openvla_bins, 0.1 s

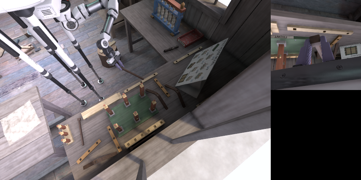R -111 -179 985, 51 61 61, 52 -78 34, 21. Base. Camera 956, -6 -43 -90

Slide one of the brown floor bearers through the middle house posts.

114 141 129 129 137 147 0 128 128 128
